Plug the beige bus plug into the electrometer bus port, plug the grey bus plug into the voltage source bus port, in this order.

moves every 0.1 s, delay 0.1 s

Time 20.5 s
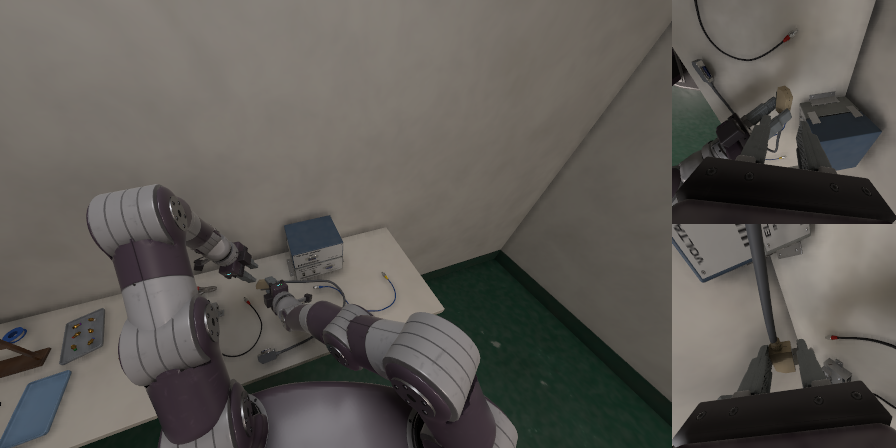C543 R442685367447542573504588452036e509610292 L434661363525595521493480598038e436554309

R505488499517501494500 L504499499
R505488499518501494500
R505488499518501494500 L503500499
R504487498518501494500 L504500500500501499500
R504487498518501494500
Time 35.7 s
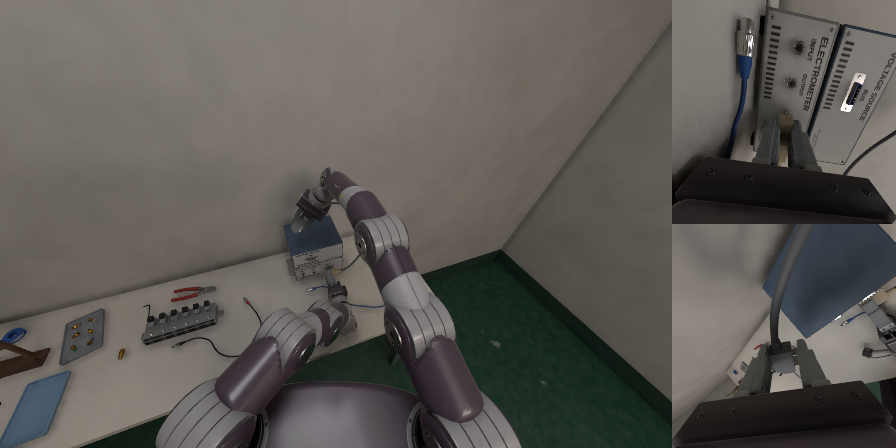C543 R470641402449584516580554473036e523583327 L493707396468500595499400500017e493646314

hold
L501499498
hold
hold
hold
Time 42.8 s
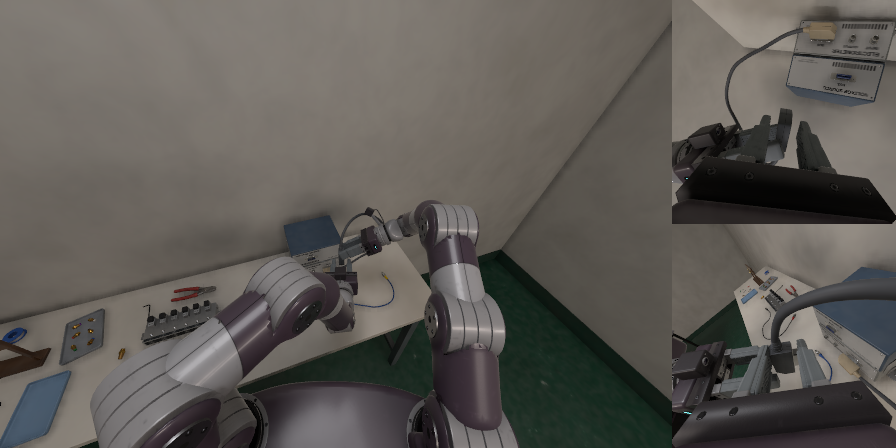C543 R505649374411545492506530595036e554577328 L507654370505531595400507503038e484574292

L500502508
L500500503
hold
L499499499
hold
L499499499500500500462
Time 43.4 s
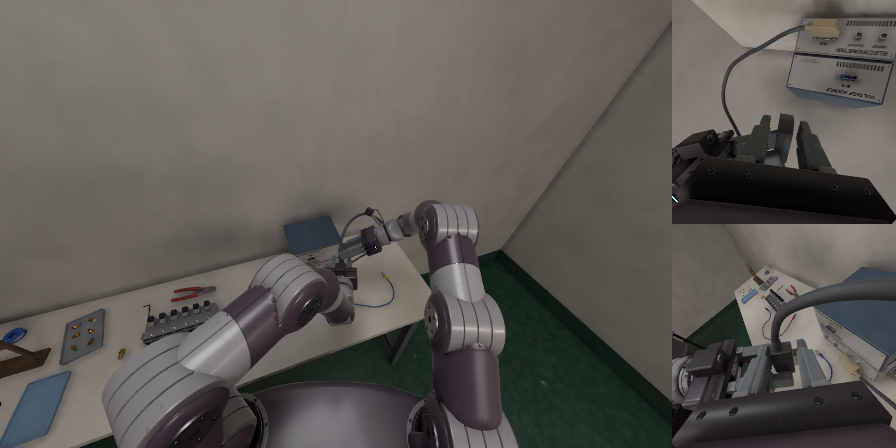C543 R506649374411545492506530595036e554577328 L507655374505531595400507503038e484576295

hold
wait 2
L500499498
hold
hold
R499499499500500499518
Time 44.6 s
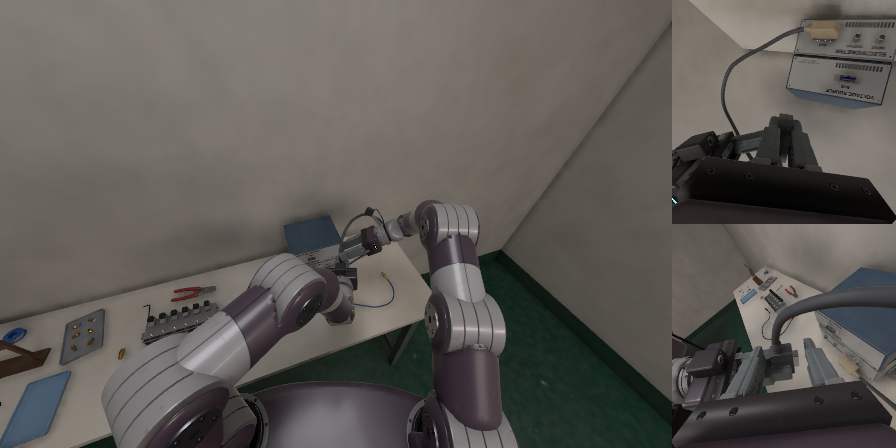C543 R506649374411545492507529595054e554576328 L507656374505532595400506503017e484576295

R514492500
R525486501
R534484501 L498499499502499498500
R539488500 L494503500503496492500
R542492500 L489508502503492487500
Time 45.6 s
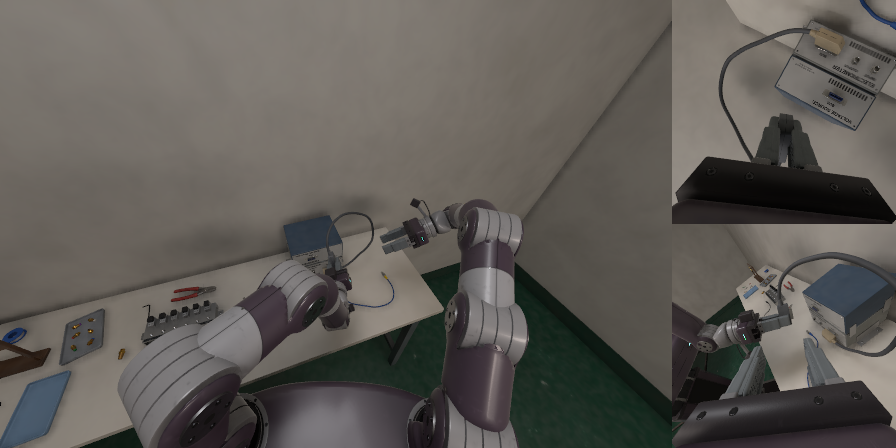C543 R542641375411545492507529595054e572577325 L500662376498525597408537488017e484583297

R538497498 L486510501505491484500
R521498498 L486510502506492485500
R506499499 L485510502506492485500
R498499499 L485510501506492484500
L485510501506492484500
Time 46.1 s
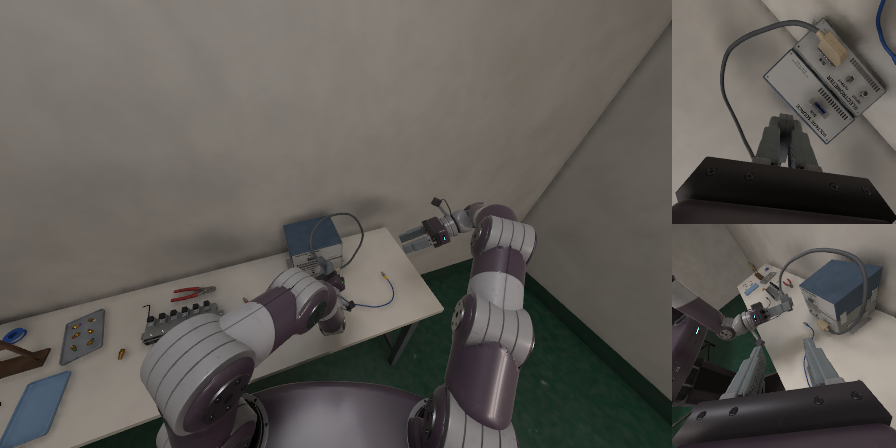C543 R555640375411545492506529595054e580582325 L493668378490519598425563480017e484592300

L486510501506492484500
L486510501507493484500
L486510501507493484500
L486510501507493484500e502518509
Re500502501 L486510502507493485500e501517508
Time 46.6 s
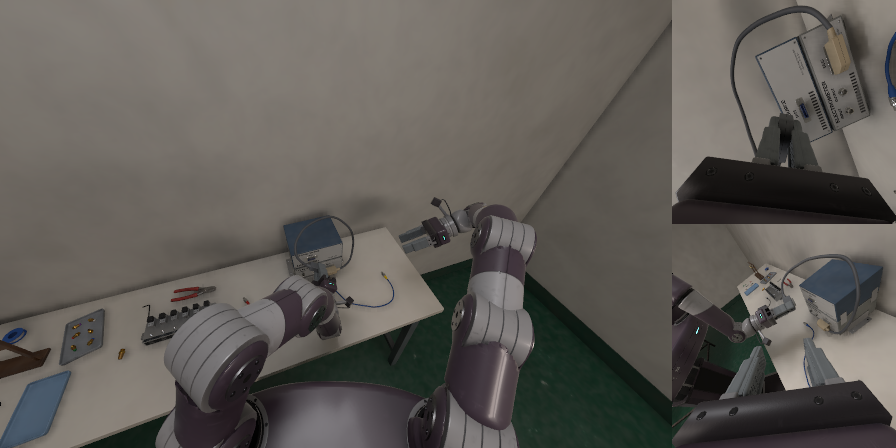C543 R555640375411545492506529596054e580582325 L486674379482512598450585481017e483602303

L486510502507493485500
L486510501508494484500
L486511500508494484500
L485510501508494485500
L485510501508494485500
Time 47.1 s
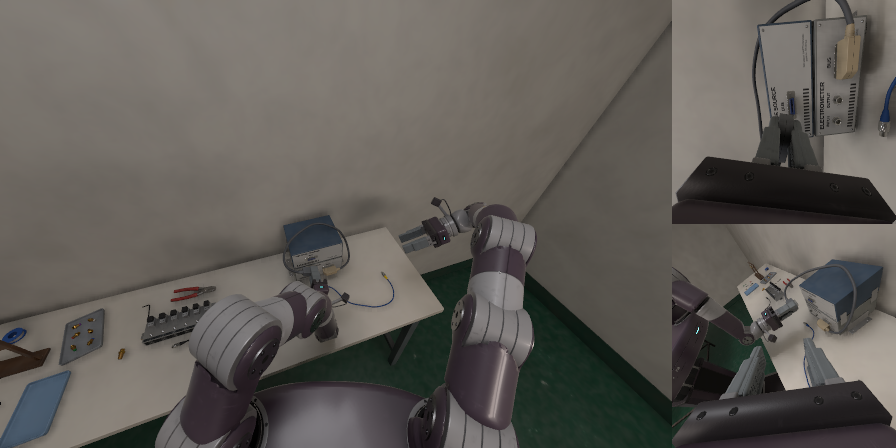C543 R555640375411545492506529596054e580582325 L479681381475505597479597489017e483611306

L486510501509495484500
L487509501508495486500
L491505500505496492500
hold
hold
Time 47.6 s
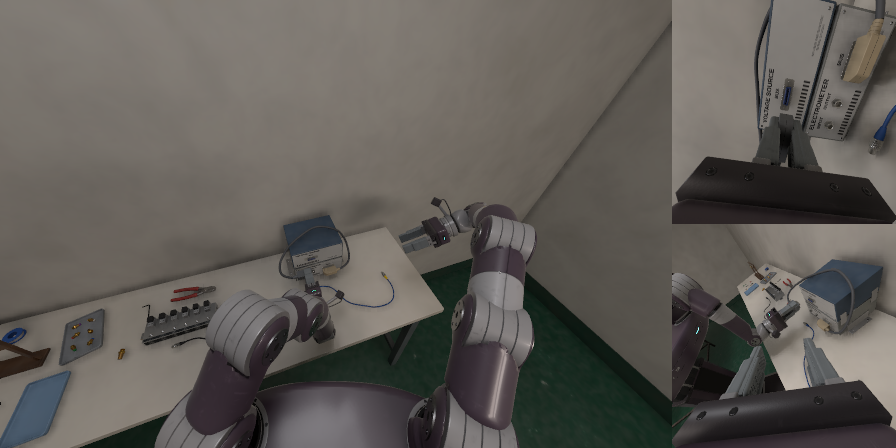C543 R555640375411545492506529595054e580582324 L474685382469499595501600501017e481620307

hold
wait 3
L510499507500498500500
L520499516500497500500
L519499519499497499500
L513499517499498499500
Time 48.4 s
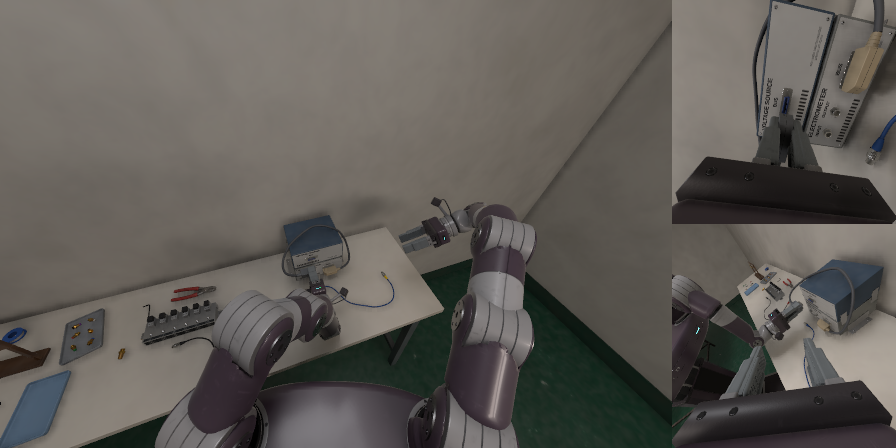C543 R555640375411545492506529596054e580582325 L479685386467499595500600501017e484622308

L504498513
L498499509
hold
L498499501
hold
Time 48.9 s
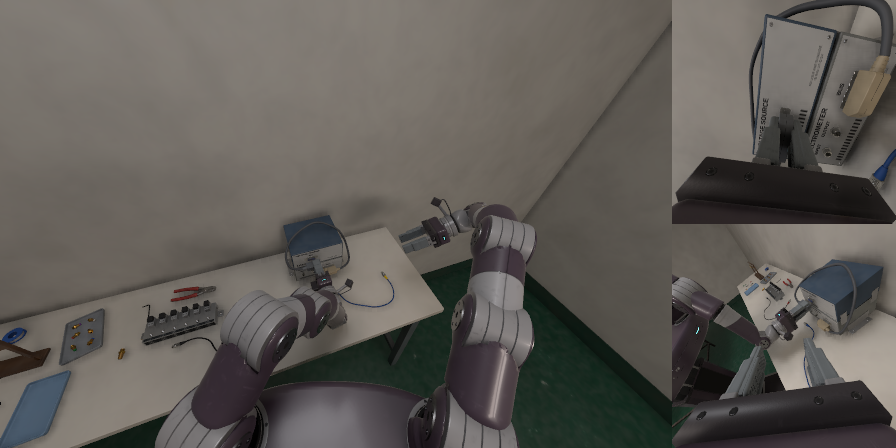C543 R554640375411545492506529595054e580582324 L482685392466500594501600500017e485624310

hold
L498499500
L497498501
L497498503
L496499506
L495499509
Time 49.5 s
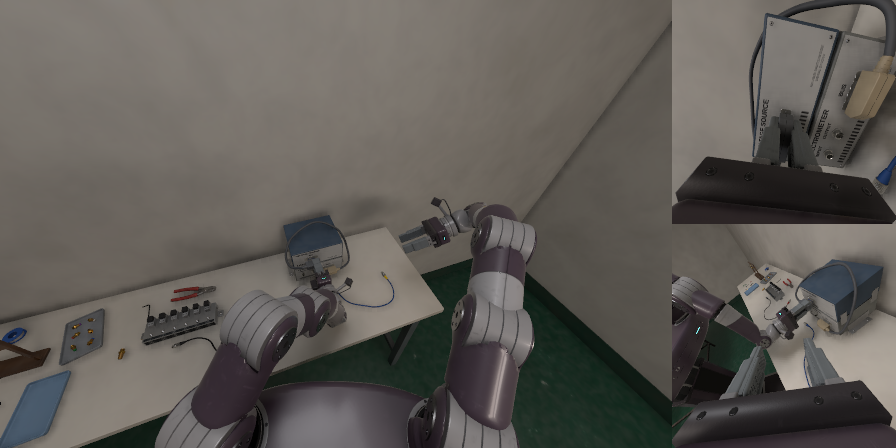C543 R554640375411545492506529595054e580582325 L481685394466501594501600500017e485624311

L494498511
L493498514500500500500
R498500501499500499500 L493499515
L496498507
L500498496
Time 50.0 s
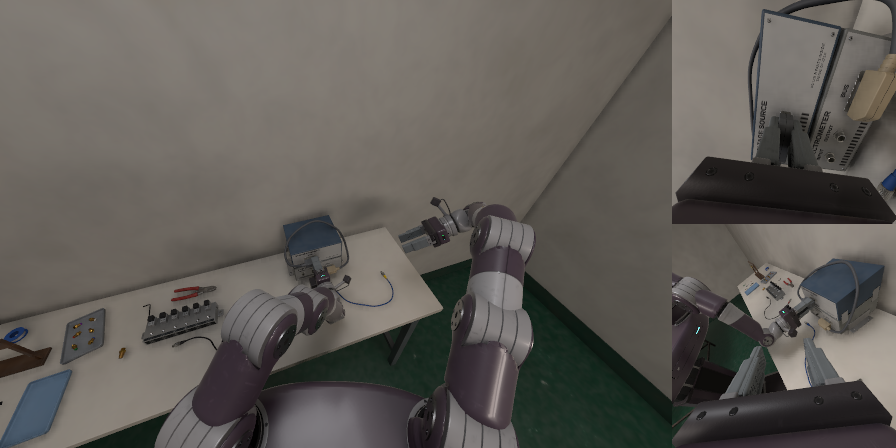C543 R554640376411545492506529595054e579583327 L480685397466500594500600500017e483625314

L501498494
hold
hold
hold
L500498495501499500527
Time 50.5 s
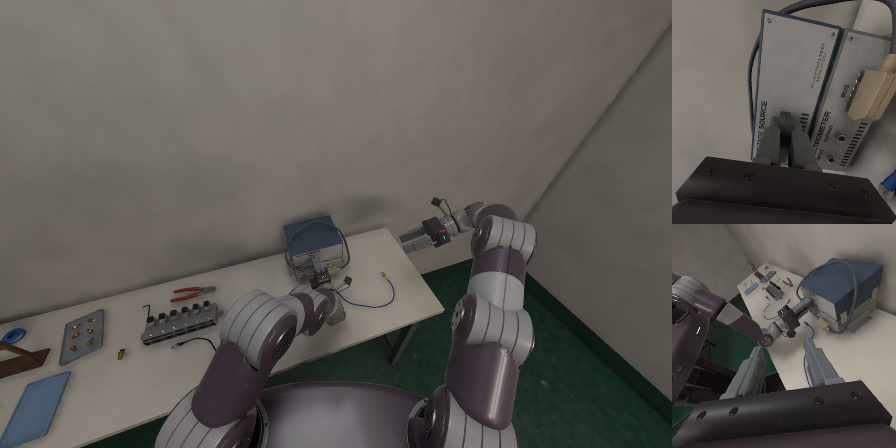C543 R555640375411545492506530595054e580582324 L481685395467501594501600499017e484624311

hold
L500498495
hold
L499500499
L501500493
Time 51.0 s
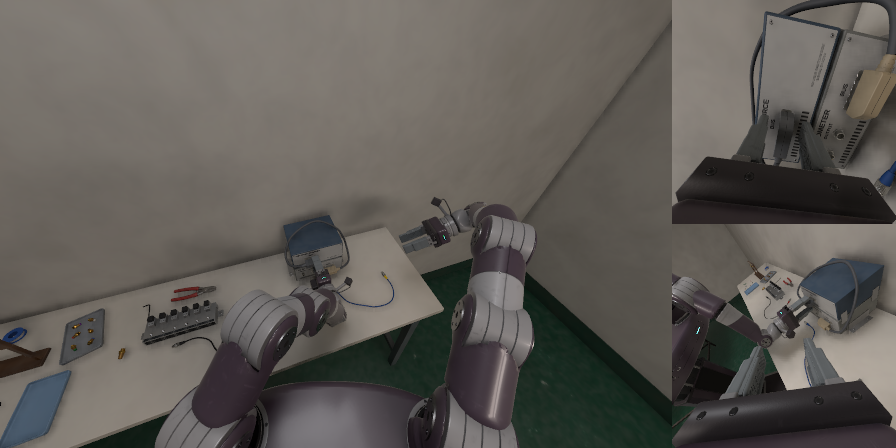C543 R555640375411545492506530595054e580582325 L481685394466500594500600500044e484624312

L504499485
L508498475
L510498468500500500500
L513495463
L514491461
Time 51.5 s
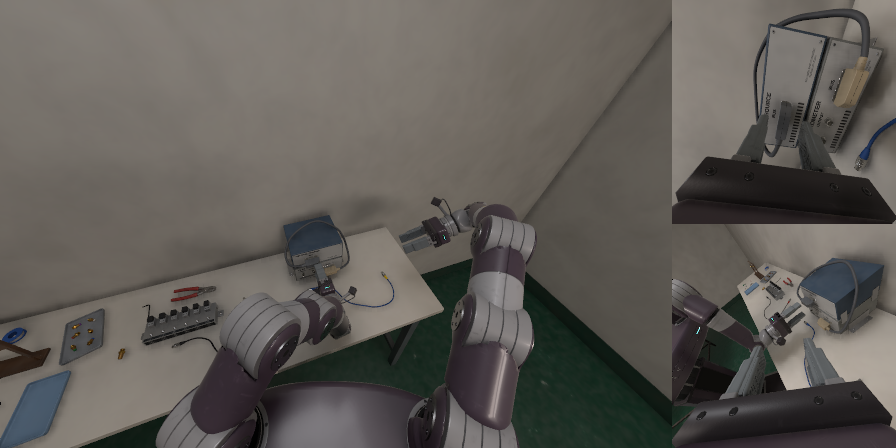C543 R555640375411545492506530595054e580582325 L485684382466500594501600500044e488622307

L511490466
L507491475
L503494487
L500497495
L499499499
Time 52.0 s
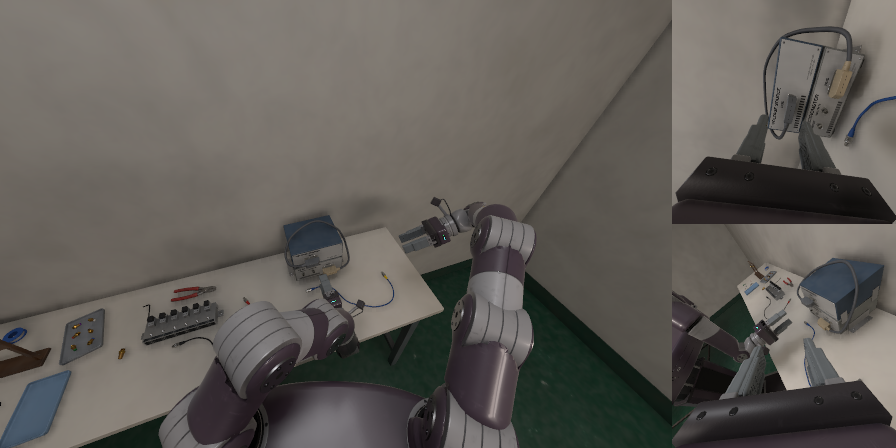C543 R555640375411545492506530595054e580582325 L490681370466501594501600500044e493616299

hold
hold
hold
hold
hold
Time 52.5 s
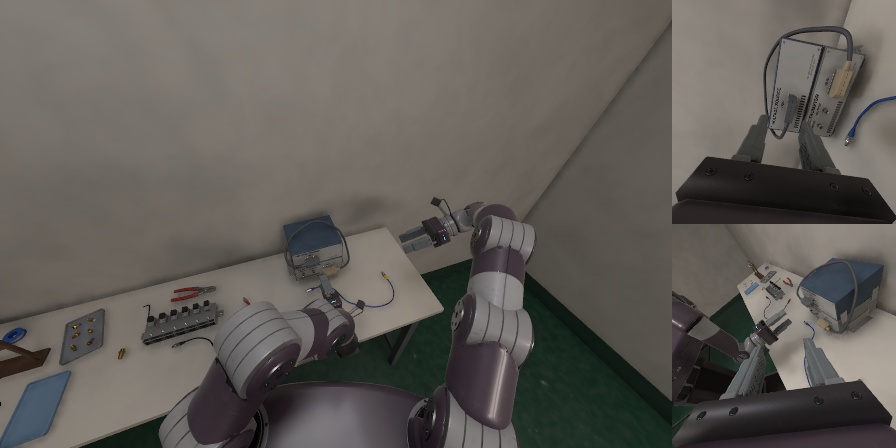C543 R555640375411545492506530595054e580582325 L490681369466500594501600500044e493616298

hold
hold
hold
hold
hold
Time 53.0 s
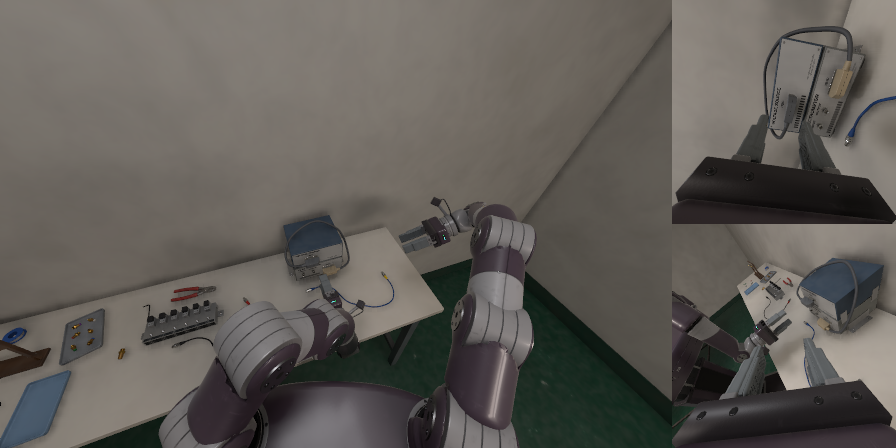C543 R555640375411545492506530595054e580582325 L490681369466500594501600500044e493616298

done
